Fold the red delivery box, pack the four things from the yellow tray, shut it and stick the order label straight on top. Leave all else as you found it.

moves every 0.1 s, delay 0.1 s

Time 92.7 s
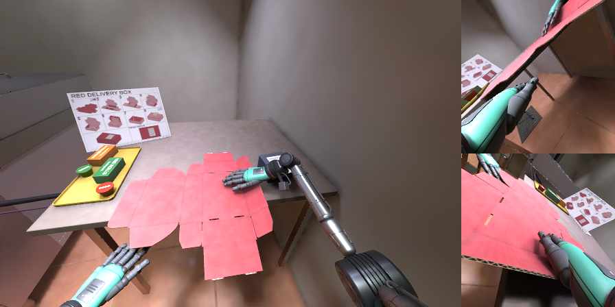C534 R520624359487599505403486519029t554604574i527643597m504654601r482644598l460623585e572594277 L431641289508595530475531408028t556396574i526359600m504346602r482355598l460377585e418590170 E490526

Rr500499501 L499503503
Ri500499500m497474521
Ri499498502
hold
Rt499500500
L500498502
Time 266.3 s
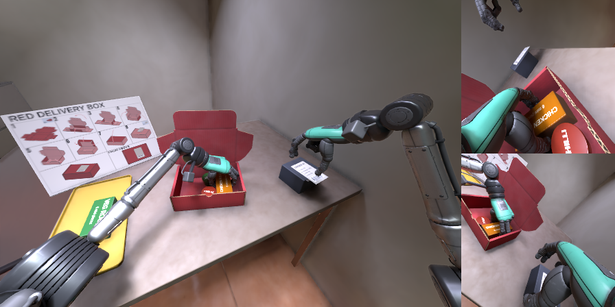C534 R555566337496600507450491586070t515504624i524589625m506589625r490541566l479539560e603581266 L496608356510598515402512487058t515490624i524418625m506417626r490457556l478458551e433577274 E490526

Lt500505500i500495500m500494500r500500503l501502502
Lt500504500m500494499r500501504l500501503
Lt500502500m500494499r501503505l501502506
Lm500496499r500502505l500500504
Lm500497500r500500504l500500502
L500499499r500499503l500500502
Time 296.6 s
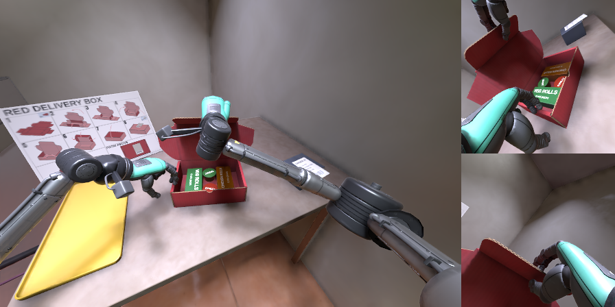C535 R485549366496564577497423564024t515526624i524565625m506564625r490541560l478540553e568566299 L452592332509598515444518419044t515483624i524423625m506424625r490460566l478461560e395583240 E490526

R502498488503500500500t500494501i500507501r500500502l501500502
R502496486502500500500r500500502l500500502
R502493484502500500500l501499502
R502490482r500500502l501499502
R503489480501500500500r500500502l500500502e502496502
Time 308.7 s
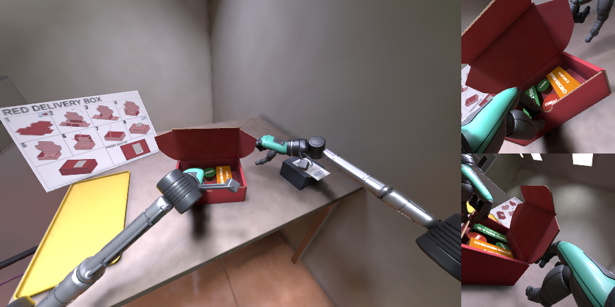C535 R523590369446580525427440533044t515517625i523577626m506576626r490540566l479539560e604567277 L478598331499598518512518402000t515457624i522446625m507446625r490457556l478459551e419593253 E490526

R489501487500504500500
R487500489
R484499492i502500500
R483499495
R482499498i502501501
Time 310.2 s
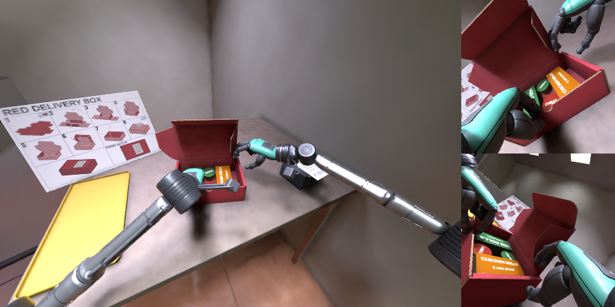C535 R513589364446580528429440537044t515517625i524577625m506574625r490540566l479539560e605567276 L478598331499598519512519403000t515457623i522446625m507446625r490457556l478459551e419593253 E490526

Rm501507501
hold
Re497505500
Re492516498
Re487524496
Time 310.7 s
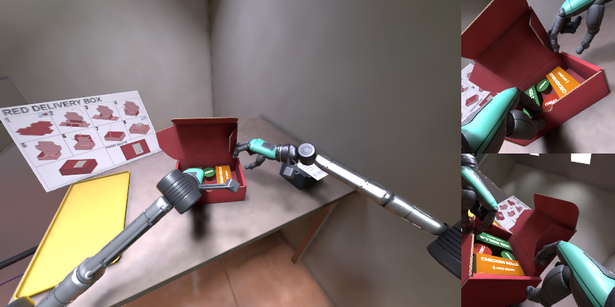C535 R513589364446580528429440537045t515517625i524577625m507577625r490540566l479539560e605567276 L478598331499598519512519403000t515457623i522446625m507446625r490457556l478459551e419593253 E490526

Re484528495
Re481529495
R498501502e478530495
Rm500503501e474530495
Re470529495
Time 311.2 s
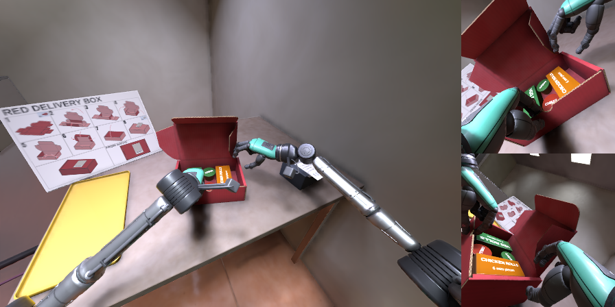C535 R512589364446580528429440536045t515517625i524577625m507578625r490540566l479539560e595584272 L478598331499598519512519403000t515457623i522446625m507446625r490457556l478459551e419593253 E490526

Re466528495
Re463526495
R499502501m501502500e460524496
Re468517498
hold
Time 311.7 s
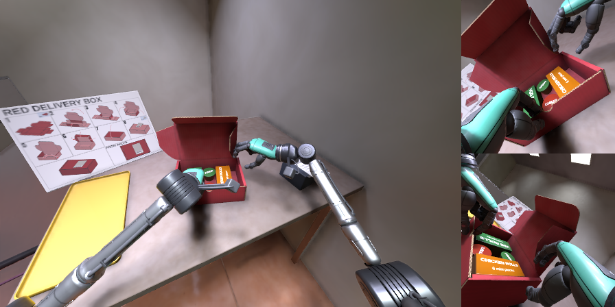C535 R513589364446580528429439536045t515517625i524577625m507577626r490540566l479539560e578596270 L478598331499598519512519403000t515457623i522446625m507446625r490457556l478459551e419593253 E490526

Rm500502500 L500512499498500501500
hold
hold
hold
R507502503t500505500i500495500m500495500 L500506499t503477489i499512495m499511494
R516501505i500490500m500490500 L500502499t500498500i500501500m500501500
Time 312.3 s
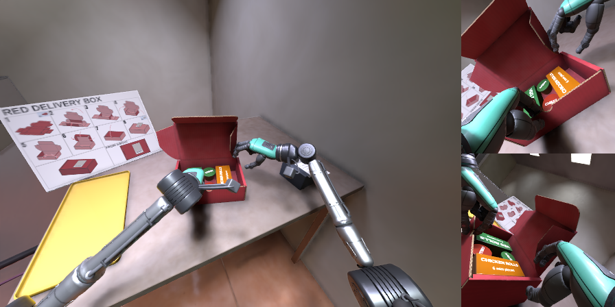C535 R513589364446580528429440536045t515517625i524577625m506577625r490540566l479539560e577596270 L478598331498598519512519403000t515457623i522446625m507446625r490457556l478459551e419592253 E490526

R521499509500499500500t500505500i500495500m500495500 L500500499t500501500i499499500m500499500
R520496510500499500500t500505500i500495500m500494500 L500500499t500501500i499499500
R517494506499501499500t500504500 L500500499t500501499i499498499m500499499
R513493499498504498500t500505500 L500499499t500502499i500498499m500498499
R508493489497509496500t500508498i499496499m500496498r500500499l500500499 L500495499t500510500i500492500m500492500r500501502l500501501
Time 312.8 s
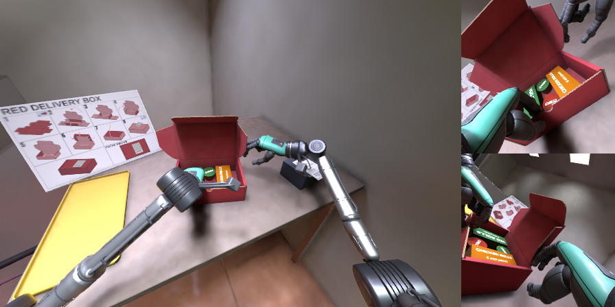C535 R522587366447580527429440537028t515525625i524567625m507567626r490540566l479539560e581594270 L478597331498599517512517402002t515460624i522443625m507443625r490457556l478459551e419592253 E490526

R504492479496514495500t500502500i500499500m500499500r501500500l500500499 L500490500t500515500i501487500m499486500r500502506l501502505
R502491472495516494500l501500500 L497482500501501500500t500518501i501483501m499484501r500501504l500501504
R500491471495517494500l500500501 L493476499502503500500t500515500i501487500m500487500r500503504l501501506
R497492472494517494500i500501500r499500500 L481478498504508499500i500493500m500493500r500502504
R494494472494517494500r499500500e500506487 L469485498505512499500i500498500m500498500l501501504
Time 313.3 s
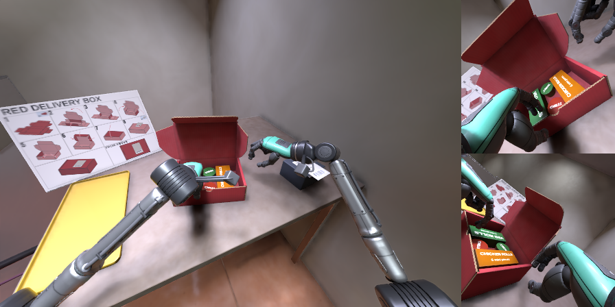C535 R525584357461586532435449557024t515527625i524566625m507566625r491540566l479539559e587596262 L477590331498598519510519402037t515478624i523426626m506426625r490459561l478460555e419591255 E490526

R490496473494517494500 L461490497507515499500l500500502
R485497475493517495500 L459491497508517499500t500501501r500500502e452489461
R480499477492517495500 L460492498509518499500
R477501478492517495500 L461493501509518499500r500499501
R473503480492517495500 L464497505508518498500r500499501
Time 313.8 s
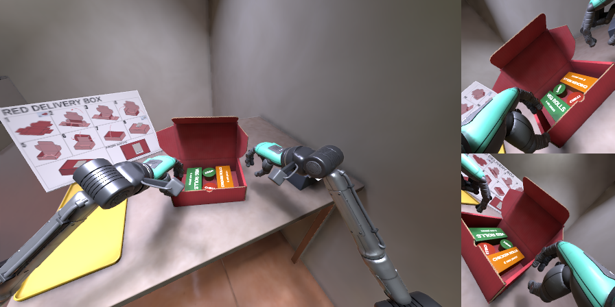C535 R519582342481593531454464581024t515527625i524566625m507566626r490540566l478539560e582599260 L457584330507595531482532407044t515483625i523424626m506424625r490461565l478461559e394585236 E490526

R471503481491517496500 L466499510507518497500
R466505484491517496500 L469501516506518496500
R461506488492517497500 L472503520506518496500
R456508493494515497500 L474505523506517495500
R456508496495513498500e465490523 L474506525506517495500
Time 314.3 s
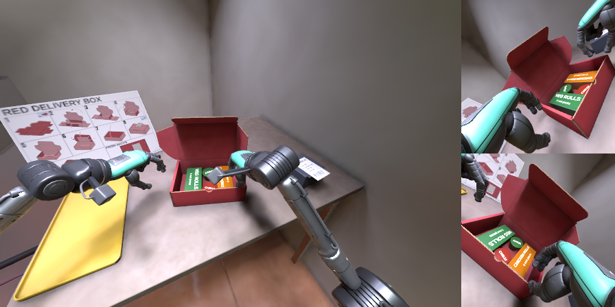C535 R502585334495598520479479596024t515527625i524566625m507566626r490540566l478539560e562599270 L441584338523590537456544421044t515483625i523424626m506424625r490460566l478461559e385576228 E490526

R471505499497508499500e482490518 L475506526506518495500
L476506526507518496500
R500501500 L477507525507518496500
L477507526506518496500
L479507530505516496500
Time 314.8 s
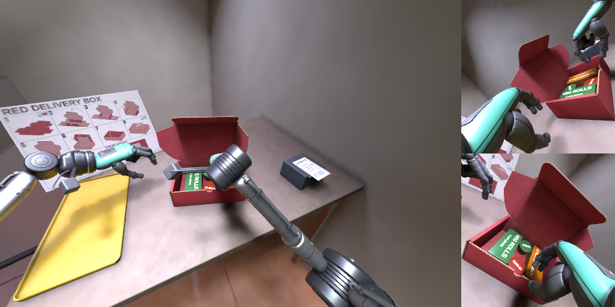C535 R492586333498598517488482598024t515527625i524566625m507566626r490540566l478539560e557597275 L429587351541583536439555443044t515483625i523424626m506424625r490460566l478461559e393579243 E490526

L483506534504513497500
L490506534503507498500
L495504533
L497504531500500501500
L498502524
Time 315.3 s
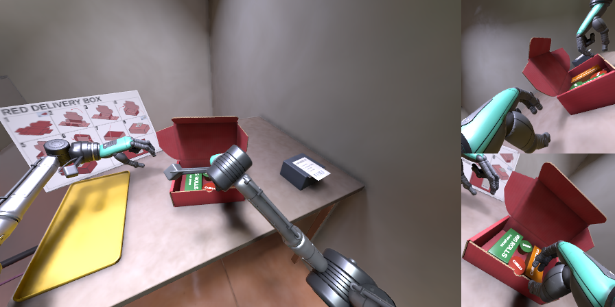C535 R492586333498598517488482598024t515527625i524566625m507566626r490540566l478539560e557597274 L424589367551579533434561457044t515483625i523424626m506424625r490460566l478461559e406567267 E490526

hold
L498502503
hold
hold
hold
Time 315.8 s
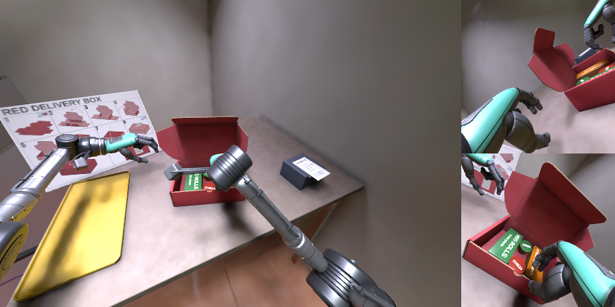C535 R492586333498598517488482598024t515527625i524566625m507566626r490540566l478539560e557597275 L423590372550580533433560456044t515483625i523424626m506424625r490460566l478461559e409562271 E490526

hold
hold
R500499499 L500501499
hold
R500499499
hold
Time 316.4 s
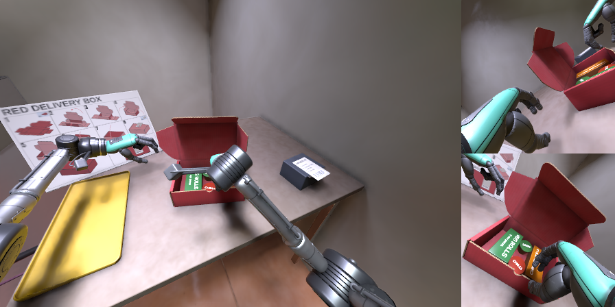C535 R492586333498598517488483598024t515527625i524566625m507566626r490540566l478539560e557597274 L423591372550580533433560456044t515483625i523424626m506424625r490460566l478461559e409562271 E490526

hold
R501506500
R501513501
R502518501
R501517501
R501516501
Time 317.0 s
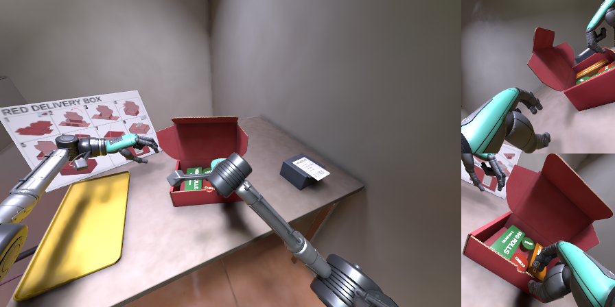C535 R493592333498598517488483598024t515527625i524566625m507566626r490540566l478539560e560599271 L423591372550580533433560456044t515483625i523424626m506424625r490460566l478461559e409562271 E490526

R501515501
R501510501
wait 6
R500499499
hold
hold
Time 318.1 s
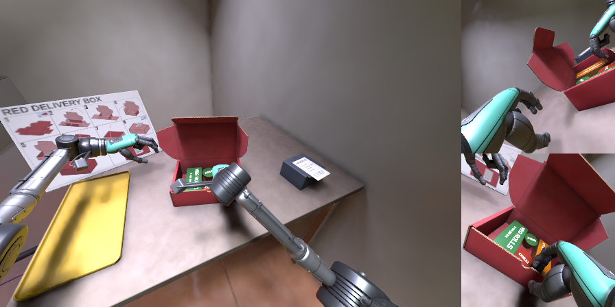C535 R493596333498598517488482598024t515527625i524566625m507566626r490540566l478539560e561600269 L423591372550580533433560456044t515483625i523424626m506424625r490460566l478461559e409562271 E490526

hold
Rt500506500i500495500m500494500
hold
Rt500506500i500495500m500494500
Rt500505500i500495500m500494500
Rt500505500i500495500m500494500
Rt500505500i500495500m500494500
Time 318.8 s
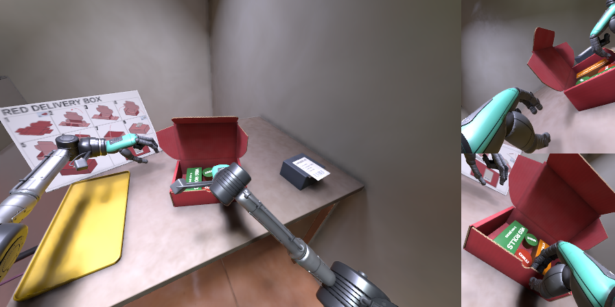C535 R493596333498598517488482598009t515535625i524560625m507558626r490540566l478539560e561600269 L423591372550580533433560456044t515483625i523424626m506424625r490460566l478461559e409562271 E490526

Rt500505500i500495500m500494500
Rt500501500i500495500
Ri500494500
Rt501518493i498493497m499492495r500500499l500500498
Rt504533484i497487493m498485490r500500497l501500497
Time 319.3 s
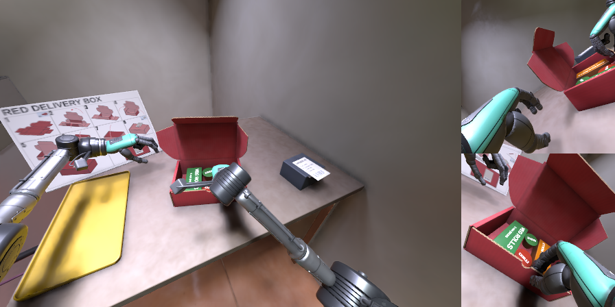C535 R493596333498598517488482598001t515537625i524552626m507552626r490540566l478539560e561600269 L423591372550580533433560456044t515483625i523424626m506424625r490460566l478461559e409562271 E490526

Rt506543474i495483489m497480486
Rt506541476r500500497l501501497
Rr500500497
Ri494483491m497480487l501500498
R500500500r500500497l500500498
R500503500
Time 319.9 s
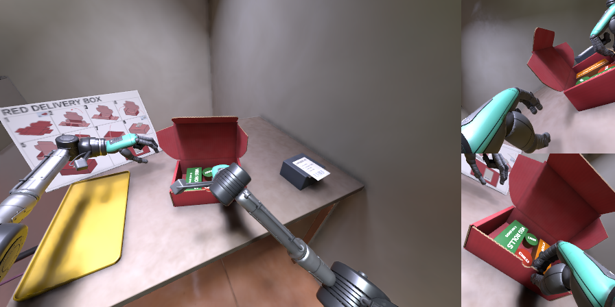C535 R493597333498598517488483598000t515540624i524552624m507552625r490540561l479540555e561600269 L423591372550580533433560456044t515483625i523424626m506424625r490460566l478461559e409562271 E490526

R500506500r500501497l500500498
R500508500
R500510500r500501498l500501498
hold
R500510501
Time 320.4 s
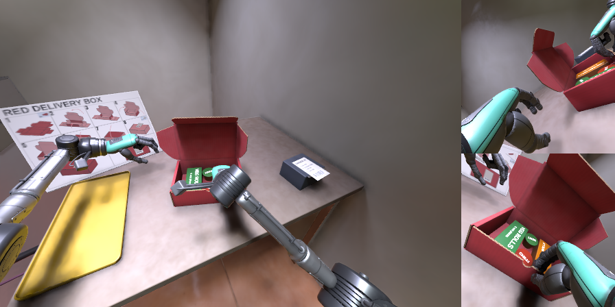C535 R493597334498598519488481598000t515541624i524552624m507552625r490541558l479540553e562600269 L423590372550580533433560456044t515483625i523424626m506424625r490460566l478461559e409562271 E490526

Rm497479487r500501499l500501499
hold
hold
R500511500m497480488r500501499 L508499504
L516499507
L521499508
